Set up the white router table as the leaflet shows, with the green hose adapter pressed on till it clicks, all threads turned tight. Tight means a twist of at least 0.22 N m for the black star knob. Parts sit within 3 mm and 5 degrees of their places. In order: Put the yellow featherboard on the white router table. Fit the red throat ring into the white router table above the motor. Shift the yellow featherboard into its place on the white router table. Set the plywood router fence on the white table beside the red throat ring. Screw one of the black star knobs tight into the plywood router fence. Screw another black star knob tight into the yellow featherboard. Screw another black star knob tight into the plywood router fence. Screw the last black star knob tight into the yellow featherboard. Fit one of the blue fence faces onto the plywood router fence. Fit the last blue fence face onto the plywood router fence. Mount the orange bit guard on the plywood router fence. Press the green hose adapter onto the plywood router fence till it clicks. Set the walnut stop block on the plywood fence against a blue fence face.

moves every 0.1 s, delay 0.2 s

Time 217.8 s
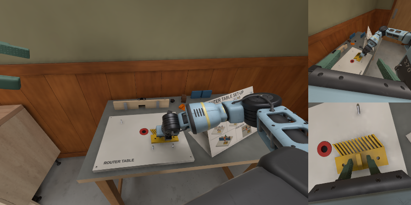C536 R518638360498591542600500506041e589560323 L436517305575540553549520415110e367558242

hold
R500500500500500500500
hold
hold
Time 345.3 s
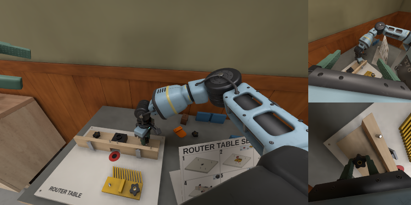C536 R490633348501600500448501415036e554542329 L436517306575540553549520415110e367558243

hold
L500500500
R501502501
hold
R501504501
R501506501
R501508501
R501510501
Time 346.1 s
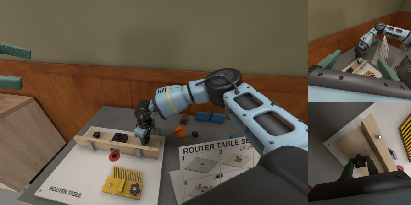C536 R490634348501600500448500415036e554542330 L436517306575539553549520415110e367558243

R500501501
hold
hold
hold
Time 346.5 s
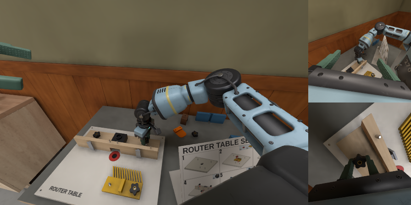C536 R490633348501600500448500415036e554542329 L436517306575540553549520415110e367558243

hold
hold
hold
R501501500
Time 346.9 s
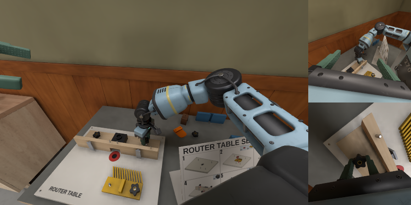C536 R490633348501600500448500415036e554542329 L436517306575540553549520415110e367558243

R501503500
hold
hold
R501504500
hold
hold
R500504499
R500503500
R501503501
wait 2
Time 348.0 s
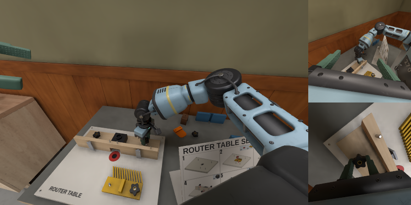C536 R490633348501600500448500415036e554542329 L436517306575540553549520415110e367558243

R502504500
hold
R502503500
R502503499
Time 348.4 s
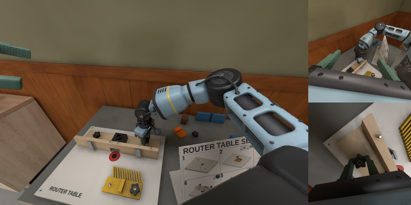C536 R491633348500600500448500415036e555542329 L436517306575539553549520415110e367558243

R502504498
R501504498
R499504499
hold
R499503499
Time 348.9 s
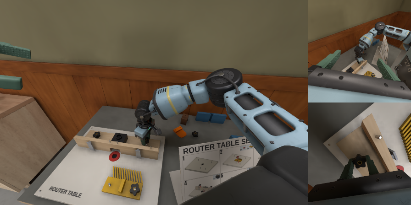C536 R490633348501600500448501415036e554542329 L436517306575540553549520415110e367558243

R498503499
R497503500
R497503501
R499503502
R500503502
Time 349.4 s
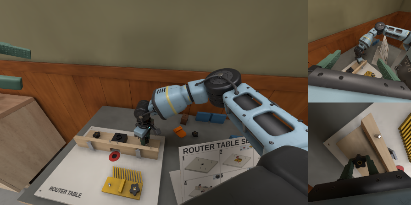C536 R490633348501600500448501415036e554542329 L436517306575540553549520415110e367558243

R502503503
hold
R503504501
R503504500
